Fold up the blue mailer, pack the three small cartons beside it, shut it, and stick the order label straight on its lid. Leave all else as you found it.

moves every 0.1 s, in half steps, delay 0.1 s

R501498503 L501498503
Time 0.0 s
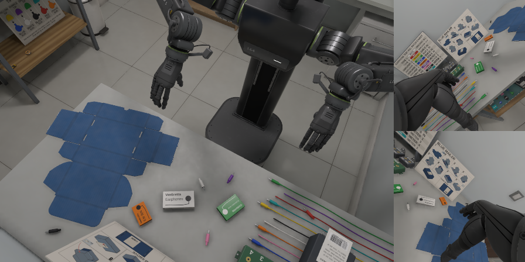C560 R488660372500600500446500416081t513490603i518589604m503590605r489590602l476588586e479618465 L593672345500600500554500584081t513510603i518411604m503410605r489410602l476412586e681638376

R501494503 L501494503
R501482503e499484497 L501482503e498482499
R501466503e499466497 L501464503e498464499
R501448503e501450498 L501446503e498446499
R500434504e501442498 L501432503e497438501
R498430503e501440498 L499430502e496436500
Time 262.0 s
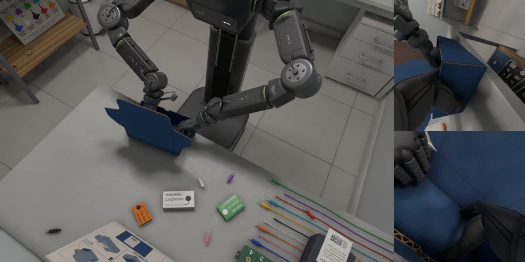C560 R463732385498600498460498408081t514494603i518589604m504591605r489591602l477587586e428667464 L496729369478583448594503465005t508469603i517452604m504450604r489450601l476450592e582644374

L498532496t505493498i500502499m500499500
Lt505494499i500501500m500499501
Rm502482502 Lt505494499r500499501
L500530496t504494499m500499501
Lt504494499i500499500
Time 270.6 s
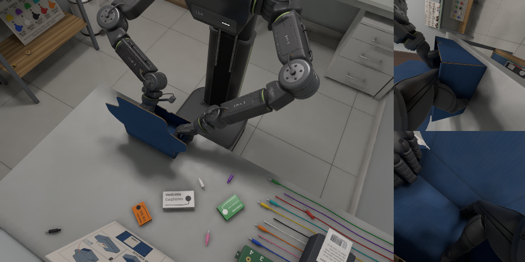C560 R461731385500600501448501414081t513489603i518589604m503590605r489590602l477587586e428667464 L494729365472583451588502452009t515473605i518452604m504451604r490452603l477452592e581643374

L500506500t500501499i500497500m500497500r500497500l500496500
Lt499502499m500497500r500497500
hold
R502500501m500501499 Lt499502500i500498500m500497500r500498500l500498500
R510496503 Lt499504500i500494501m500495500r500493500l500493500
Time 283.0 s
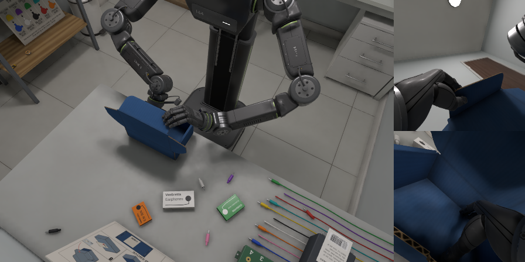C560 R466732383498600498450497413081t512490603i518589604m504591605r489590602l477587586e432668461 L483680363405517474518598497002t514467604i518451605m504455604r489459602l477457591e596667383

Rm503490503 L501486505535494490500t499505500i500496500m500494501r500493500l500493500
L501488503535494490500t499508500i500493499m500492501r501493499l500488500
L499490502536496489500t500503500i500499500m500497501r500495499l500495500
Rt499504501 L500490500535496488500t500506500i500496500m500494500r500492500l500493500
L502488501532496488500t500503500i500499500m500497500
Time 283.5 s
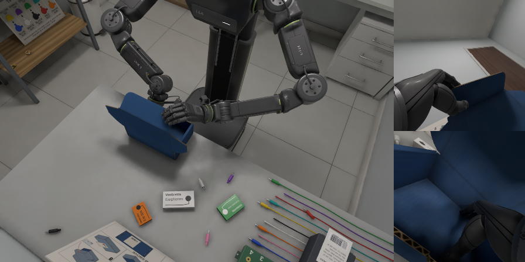C560 R466732383498600498450497413081t512490603i518589604m504591605r489590602l477587586e432668461 L483678364408530476525594521019t513476604i518444605m503445605r489447602l477444592e600666384

L519484504523498492500t500505500i500496500m500495500r500493500l500494500
Rm503490503 L538482510t500503500i500498500m500498500r500497500l500497500
L552478514t500505500i500496500m500496500r500495500l500495500
L560480509504500500500t500503500i500498500m500498500r500498500l500498500
L554490483514502499500t500504500i500497500m500496500r500496500l500497500
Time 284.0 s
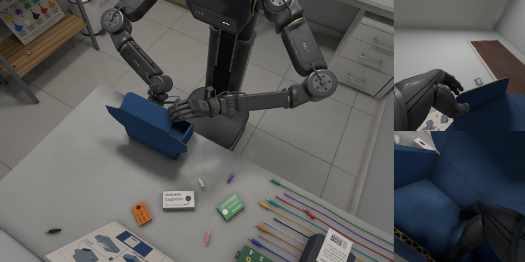C560 R466732383498600498450497413081t512490603i518589604m504590605r489590602l477587586e432668461 L491674366409535478528591531030t513482604i518440605m503440605r489439602l477437592e609662386

Rm503489502 L546504455529506498500i500498500l500498500
L533512447532508497500t500503500i500496500m500497500r500497500l500497500e527494513
L519512455529506498500m500498500e518526522
L508510470523504497500i500498500l500498500e510576543
L502510473521502496500e495628569
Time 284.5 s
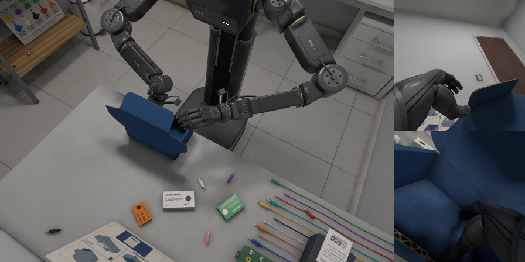C560 R466732382498600498450497413081t512490603i518589604m504590605r489590602l477587586e432668461 L497675359409540489531584545037t512485604i518435605m503436605r489436602l477434592e614664390

Rt500504501 L501508470519502495500e461682604
L526518455523502497500t500502500i500498500m500498500r500498500l500498500e444680618
Rm502489503 L544530440532502500500
L548538433541504501500t500504500i500497500m500497500r500496500l500497500
L536540433547506499500
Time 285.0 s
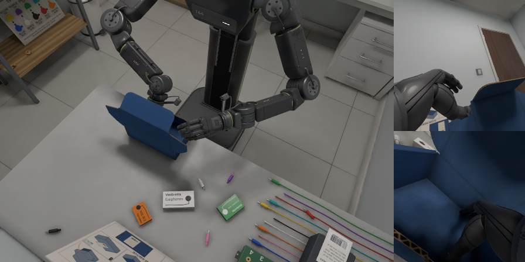C560 R466732383498600498451497413081t513490603i518589604m504590605r489590602l477587586e432668461 L500679351410543500535573559041t512487604i518434605m503434605r489434602l477431592e607691406

L523538435549508498500t500504500i500497500m500497500r500496500l500497500
Rm502488503 L514540439550508497500
L507540444550508497500t500503500i500497500m500497500r500497500l500497500
L501540450550508497500
L495540453551508495500t500503500i500497500m500497500r500498500l500498500
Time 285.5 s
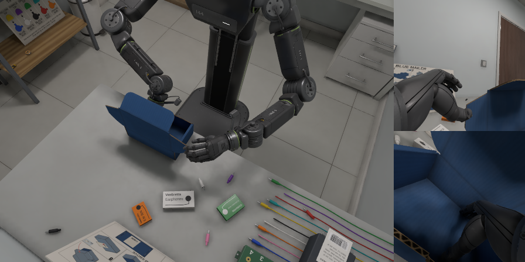C560 R466732382498600498451497413081t512490603i518589604m503590605r489590602l477587586e432668461 L503687340411541520540549578049t512492604i518430605m503430605r489429602l477427592e603689401

L490540457551508495500i500498500
L482538462551508495500e467470458
Rm503488504 L479538465550508497500e470458453
L480530470541506496500e476454454
L489520480527504497500
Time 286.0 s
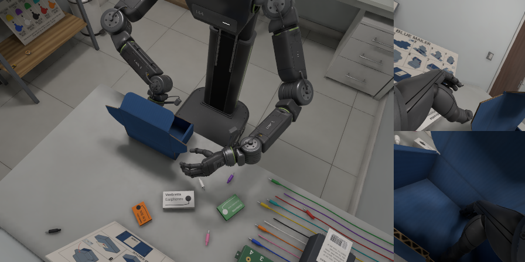C560 R466732382498600498451497413081t512490603i518589604m503590606r489590602l477587586e432668461 L500694333414532539546519587053t512494604i518428605m503428605r489428602l477426592e596683393

hold
Rt501503500
Rm503488502
hold
Rt501504501 L498502499
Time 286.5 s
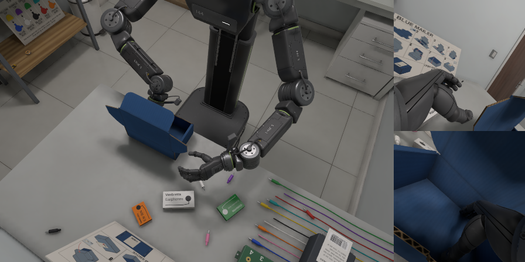C560 R466732383498600498451497413081t513491602i518589604m504590606r489590602l477587586e432668461 L500695332414531541547513587053t512494604i518428605m503428605r489428602l477426592e595680391

Rt501504501 L497504498503500499500
L489512491517502498500e486480480
L479520484529504498500e471466470
Rm502488502 L482518483527504497500e473466471
hold
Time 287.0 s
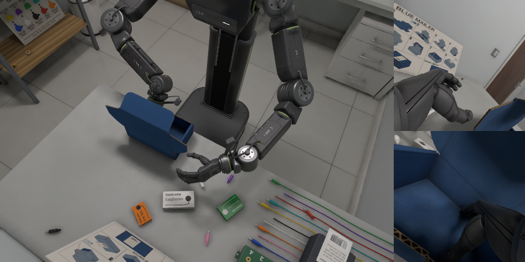C560 R466732382498600498451497413081t513490602i518589604m504590605r489590602l477587586e432668461 L497698331415526546549503587053t512494604i518428605m503428605r489428602l477426592e592677387

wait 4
Rm502488503
hold
L498502499
L499502497
hold
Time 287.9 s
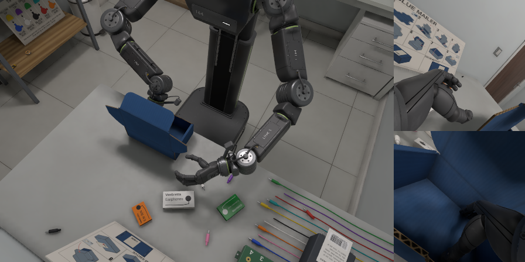C560 R466732382498600498451497413081t513491603i518589604m503590605r489590602l477587586e431668461 L497698330416526547549500587053t512494604i518428605m503428605r489428602l477426592e591676386

hold
hold
L498500499
hold
hold
Rm502487503
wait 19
Rm502486503
Rt502504501
hold
hold
hold
hold
hold
hold
hold
hold
hold
hold
hold
hold
hold
hold
hold
hold
hold
hold
L481506517e498498499
L466510531e501494498
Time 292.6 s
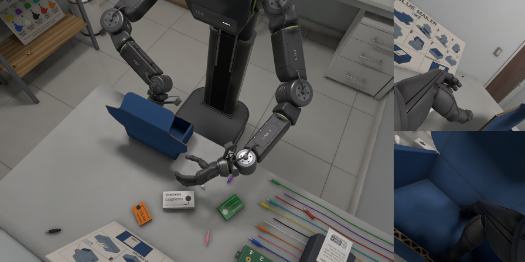C560 R466732382498600498451497413081t513490603i518589604m503590605r489590602l477587586e431668461 L497698330416526547549500587053t512494604i518428605m503428605r489428602l477426592e591676386

L471510539e510492499
L489506535e522492501
Rt501504501 L510504543e542490503
L520504553e557488510
L521506563e560488512
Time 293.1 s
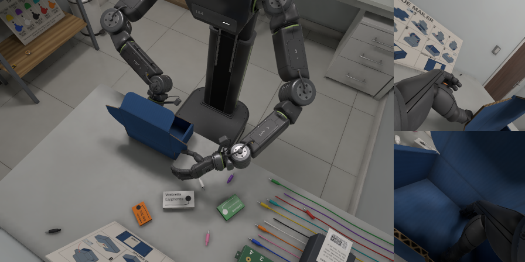C560 R466732382498600498451497413081t513490603i518589604m503590605r489590602l477587586e432668461 L494699337416526547549500587053t512493604i518428605m503428605r489428602l477426592e596674387

L516506569e553488512
L499508571t501501501e538490510
L483508569e522494506
L464506558t502504501e501496498
Rt502504501 L454506548t502500500i500503500m500503500r500503500l500502500e484498491
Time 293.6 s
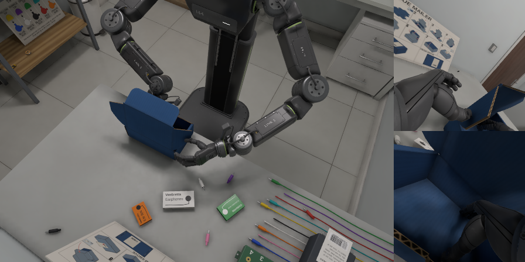C560 R466732382498600498451497413081t513490603i518589604m503590605r489590602l477587586e431668461 L495701350416526547549501587050t512491605i518428605m503428605r489428602l477426592e604672388

L456504532t501497500i500502500m500501500l500503500
L465502521t501489499i500506500m500503500r500505500l500505500
Rm502487503 L471502514t501478496i500511499m500506499
L476502509t501476495i500513499m500508499r500505500l500505500
L476502509t502473491i499516497m500511498r500504500l500504500
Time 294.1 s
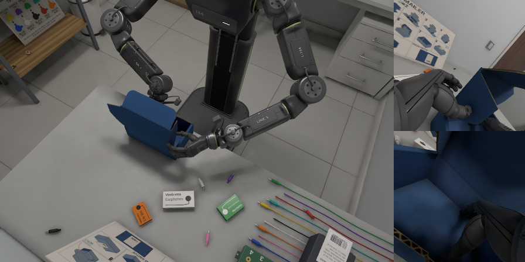C560 R466732382498600498451497413081t513491603i518589604m503590605r489590602l477587586e431668461 L488701355416526547549500587031t514478604i518436605m503433605r489433602l477431592e600672387

L476502509t501489496i500509498m500506499r500507500l500506500e483496493
L476500509t501494498i500509498m500507499r500509500l500509500e484494491
L475500507t500499501i500508499r500508500l500508500e482496492
L476500505m500504500r500506500e483498493
Rm503487503 L476500505t501496500i500506499l500503500
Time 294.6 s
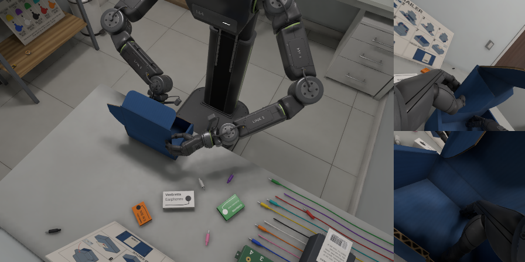C560 R466732382498600498451497413081t512490603i518589604m503590605r489590602l477587586e431668461 L485701356415526547549500587008t513465600i517445604m503443603r489443602l477442592e597671386

L477500503t502492497i500506499m500503500
L477500503t502491496r501502500
L477500503i500506499r501503499
L479500504t502490496i500510497m500505499l500504500
L481500505t502492497r500503499
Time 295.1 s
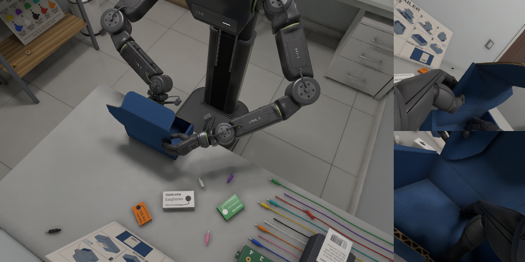C560 R466732382498600498451497413081t513491603i518589604m503590605r489590602l477587586e431668461 L482701356415526547549500587002t513461599i518447604m503446604r490446602l477444592e595671385

Rt503503501 Lt501494498i499508498m500504499r500501500l500502500
L492500507t501498499i500502499m500500499l500499500
L498500508t500500499i500499500m500499500r500499500l500498500
Rm504487503 L502500508i500499500m500498500r500499500l500497500
L506500506m500499500l500498500
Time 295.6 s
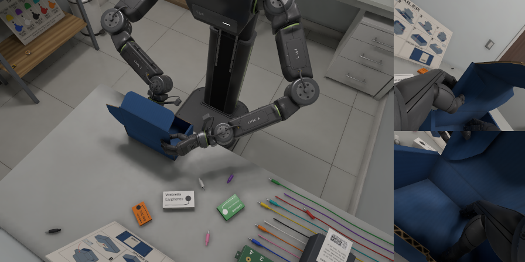C560 R465732382498600498451497413081t513491603i518589604m503590605r489590602l477587586e431668461 L481701357415526547549500587004t513462599i518446604m503446603r490446602l477445592e595671385

L512500503t501500500i500499500m500499500r500499500l500498500
Rt501503501 L515500502t501502501i500498500m500498500r500498500l500497500
Rm503487502 L520500498t500513503i500492500m500492500r500494500l500493500
L524500495t500513504i500496501m500495501r500496500l500496500
Rt500503500 L526500494t500521504i500491501m501491501r500492499l500491499
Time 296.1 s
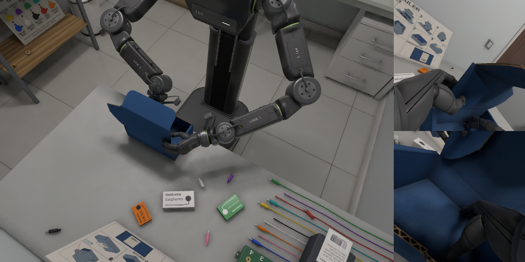C560 R465732382498600498451497413081t514491603i518589604m504590605r489590602l477587586e431668461 L484701357416526547549500587018t513470601i518440605m503439604r490440602l477439592e598671386

R503520506 L526500494t501517503i500498501m500498501r500497500l500497499
R503502506t500503500 L531498490t501520501i500494500m500495501r500494500l500493499
R504478505t500503501 L541496484t501511500i500497500m500498500l500496500
R504446505 L556492479t500502500r500498500
R505414507t499498501e480450495 L567488483499500497500i500498500m500498500r500498500l500498500
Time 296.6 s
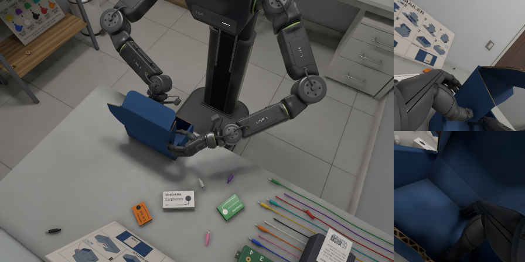C560 R466731383499600500451499413079t514493603i518589604m506582607r489590602l477587586e431667461 L490701355416526547549500587049t513494604i518433606m503433605r490432602l477430592e603669387

R504392509t499497500m499506499e475426491 L575482511491500488500t499496500
R499386513502500497500t499499500i500498501m499508498r500497500l500499500e471404490 L573480542480500475500t499500500i500496500m500496500r500496500l500498500
R473394531500502484500t499499500i500499500m498509498r500499500l500501500e449394524 L562478565474500464500
R443406550498504471500t500502501i500498501m498503499r500497500l500499501e432412570 L549478579473500459500t500502500l500497500
R417418565496506459500i500498501e421434614 L531480587471500458500t500504500i500496500m500496500r500496500l500496500e522366482
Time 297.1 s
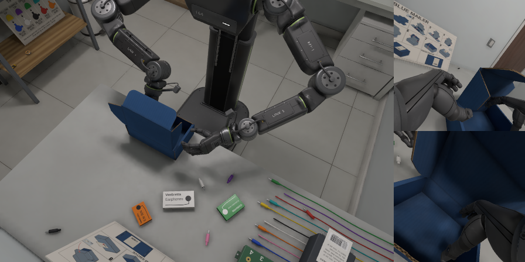C560 R465711385503600500451502413081t513491604i518587605m505586606r489588602l477586587e422650464 L503698359420541544549502587050t512492605i518429606m503429605r489429602l477428592e615654387

R402426570495506453500t500505501i500495501m499498500r500496500l500498501e427458640 L513482590472500456500t500503500i500498500m500498500r500498500e495380476
R393434565491506451500i500497501m499500500l500498501e439470647 L492488590470500455500t500506500i500494500m500494500r500494500l500495499e469402470
R392442556488504452500t500512502i500493501m500497500r500495500l500497502e455478638 L473494591472500452500t500503500i500498500m500498500r500498500l500498499e436418463
R392452544486504453500t500503500i500501499m500496500e470484624 L450500587472500449500t500508500i500493500m500493500r500493500l500495498e400436454
R394462532482504455500t500503500i500501499r500494500l500497501e481492605 L431506580472502449500t500503500i500497500m500497500r500497500l499497499e364446447
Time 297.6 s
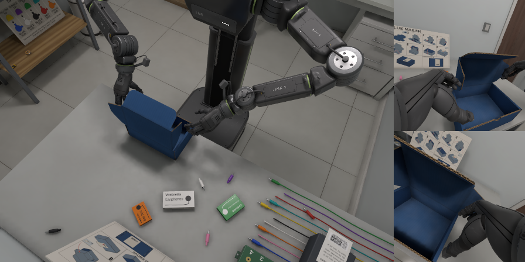C560 R446698397534594495450514414070t513500606i518580607m503584606r489583602l477582589e411644491 L503696376435569532549505587061t512497605i518424606m503424605r489423602l477423591e609635381

R399472518478506455500t500499499i500500499m500496500l500498501 L416512567472502449500t500507500i500493500m500492500r500492500l499493497
R404482507477506457500t500501499i500497499m500496499r500495500l500498501 L407518553473500450500t500503500i500497500m500497500r500497500l499496498
R413490494473506459500t500502500m500496500l500497501 L408526532475500451500t500508499i500493499m500492500r500492500l500494497
R422496483472506461500t500503500i500496500m500495500r500496500 L413534510475498451500t500503500i500497500m500497500r500497500l500497498e313456501
R435502469469506461500t500504500i500495500m500495500l500497501 L429540487477498452500t500506499i500495499m500494500r500494500l500494497e332460516
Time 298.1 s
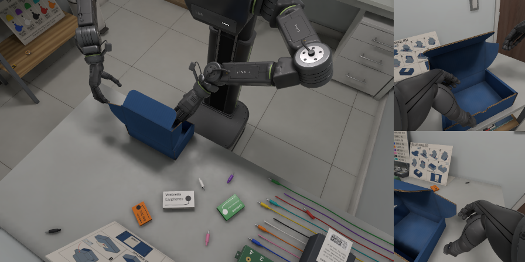C560 R428693398560578482453516413064t513501605i518578605m504578605r489576602l477577591e410646502 L487700386463591518550504586079t512507604i518415605m503415605r489414602l477416588e575626374

R442508460468506463500i500494500m500495500r500497500l500497501 L444546465477496452500i500497499e358478522
R454514451467506465500t500503500 L465550445477496452500e394504520
R464518442467506465500t500504500i500497500 L482552434478496455500e418520518
R477520436465508464500t500512499i500494500m500496499 L496540447485498466500e450524511
R485522429465508464500t499500500i500499500m500499500 Le474516506
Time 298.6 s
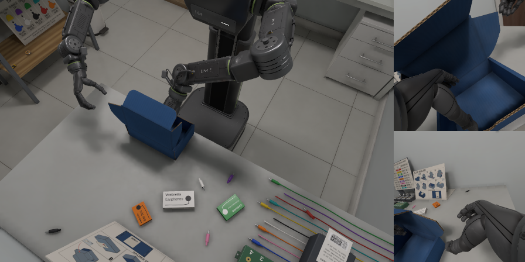C560 R418694389577554466454510412053t513507605i518572605m504572605r489573602l477574592e413659496 L478710377494600503549501587081t512511603i518411604m503411605r489410602l477412585e554626378

R494524425465508464500t500498500i500501500 L503508488
R501526427466506467500i500503500
R506522446475504476500m500501500
Rt500499500
R507504488494502494500
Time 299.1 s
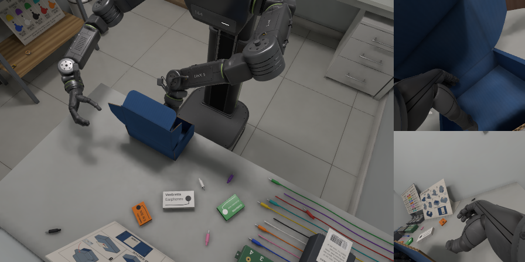C560 R416698375584528454452501412052t513507605i518572605m504572605r489573602l477574592e422672482 L479712374500600500549500587081t512511603i518411604m503411605r489410602l477412585e552626378

hold
hold
hold
R504498500
hold
R506498501
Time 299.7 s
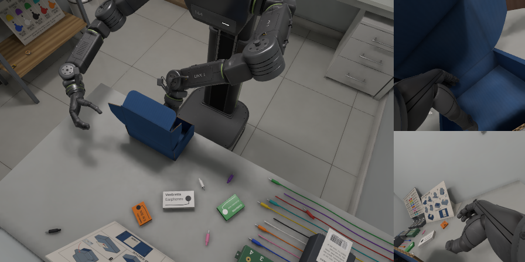C560 R417698374584526453451501413052t513507605i518572605m504572605r489573602l477574592e423673481 L479712374500600500549500587081t512511603i518411604m503411605r489410602l477412585e552627378

R507498500 L506498501
hold
hold
hold
R503496502
hold
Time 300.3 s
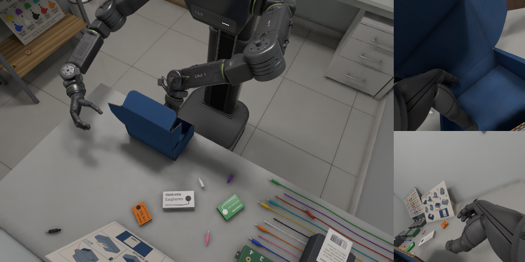C560 R418698374584526453451501413052t513507605i518572605m504572605r489573602l477574592e423673481 L479712374500600500549500587081t512511603i518411604m503411605r489410602l477412585e553626378

hold
R526502510500502500500 L502532501500502500500
R551504520 L504564500500504500500e498562496
R569506528e491516539 L504590500e498584496
R576506532498502499500e499520555 L505594499499504502500
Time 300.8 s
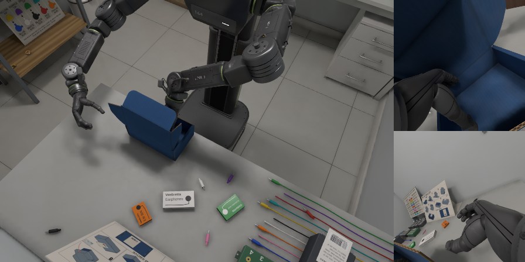C560 R422699375584526452450501413052t513507605i518572605m504572605r489573602l477574592e421674487 L479718374500600501550499587081t512511603i518411604m503411605r489410602l477412585e552633378

R578506533498504499500 L504584500499504502500e499576502
R581508532 L506572501e502572504
R581506532 L503554502e504562505
R576506528498502499500 L503540499
R565504515 L503530502
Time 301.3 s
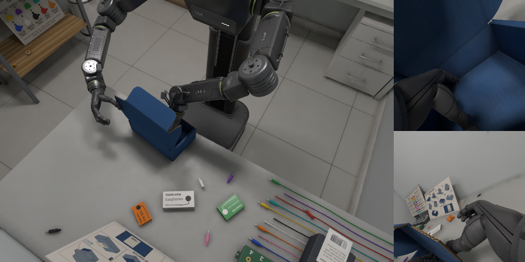C560 R437700381583526450448500414052t513508605i518572605m504572605r489573602l477574592e421676497 L479731374499600500552501586081t512511603i518411604m503411605r489410602l477412585e553646378

R550504497t500501500i500497500m500497500r500497500l500498500
R538504485500500500500t500502500m500498500l500497500 Lt501499500i500501500m501498500
R530504480t500507499i500494500m500496500r500494500l500495500 Lt501494502i500503501m501499500
R524502482t501516497i500489499m500494499l500496500 Lt501489503i500505502m501500501
R522502482t501517496i500488499m500492499r500494500l500494500 Lt501484504i500507502m501502501
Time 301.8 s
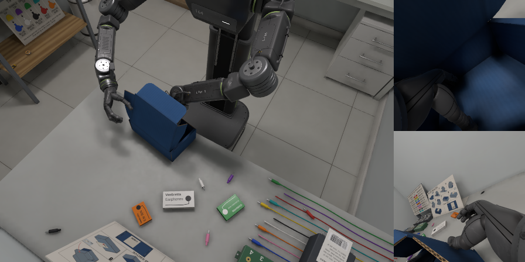C560 R445701382582526449448500415037t513518604i518567605m504569605r489568602l477570592e422677496 L479732374498600498551503586081t512512603i518412605m502410604r489410602l477412585e553647378

R521502484t501519495i500486498m500490499
R519502483t500508498i500492499r500495500l500495500 Lt501488503i500503501m501502501
R515502481t498484504i500503501m500498501 L504524498504502498500t501490503i500501500
R513502482t498482505i500504502m500500501l500499500 Lt501491502i499500500m501501501
R511502481m500499501r500496500l500497500 Lt501492502
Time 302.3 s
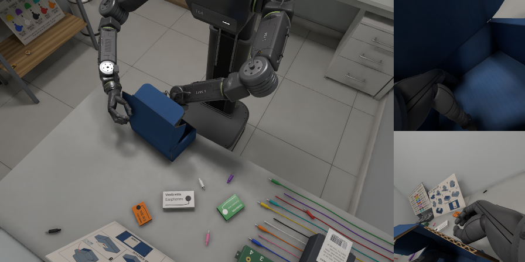C560 R449701379583526450448500415015t513529603i518556604m504559605r489562602l477563592e422677493 L479732374498600498551503586081t512510603i518415606m502410604r489410602l477412585e553647378

R511500481t500496501i500499500r500498500l500498500 Lt501493502i500499500
R513500482t500501500m499500500r500495500l500495500 Lt501493502
R513500482t501509498i500495499m500499499r500494500l500494500 Lt501495502i500499500m501502502
R510502483t502518495i500491498m500496499
R510502483t503527489i499486496m501493498 Lt501494502
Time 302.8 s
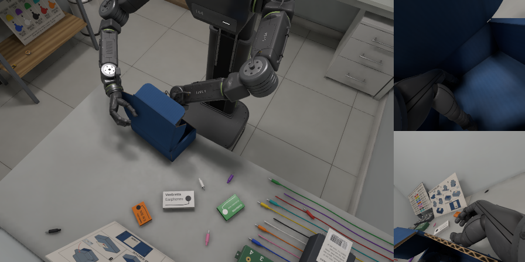C560 R451701376583526450448500415016t513527603i518555605m503558605r489555602l477557592e423677490 L479732374498600498552503586081t512511603i518414605m502410604r489410602l477412585e553647378

Rt503525488i499486495m500492498 Lt501495502i500499500
Rt502515492m500494498 Lt501496501i500498499m501501501
R502502497t501504498i500494498m500498500r500501500 Lt501497501
R499502502t500489504i501502501m500503502r500502500l500502500 Li500498499
R497502505t499477506i501509502m500508503r500505500l500505500 Lt501497501m501500501
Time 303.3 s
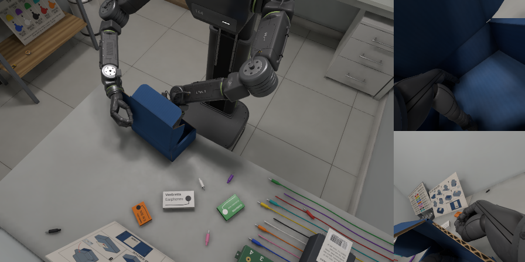C560 R451701375583526450448500414000t513543598i517549604m504550603r489554602l477555592e423677490 L479732374498600497552503586081t512512603i517414605m502411604r489410602l477412585e553647378

R495502509t499479506i501507502m500504502r500501500l500501500
R491502511t499476504i500510502m500508501r500506500l500505500 Lt501498501i500499500
R490502513t500486502i500502500m500502500r500501500l500501500
R489502515t500485500i500506500m500507500r500506500l500506500
R488500516t499492500i500500499m500501500r500500501l500501500 Lt501493502i500502501m501501502
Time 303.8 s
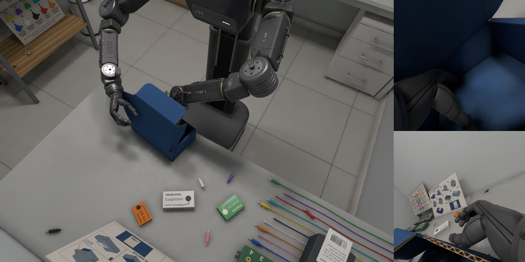C560 R450701377582526449448500415027t513519605i518558606m504558605r489559602l477560592e422677492 L479732374498600497552503585081t512512603i518411604m502411604r489410602l477412585e553647378

R486500517t499487499i500506500m500505500r500506500l500506500 Lt501489503i500504501m501502502
R482500520t498491500i500502500m500501500r500502500l500502500 L504520500
R474500522t498486499i500507500m500507500r500507500l500507500 L504502500t501492502i500502500
R465498528t498488499m500505500 L504480500t500493502m501502501
R455494539 L504448500t500495501i500497499m501502501e511460493
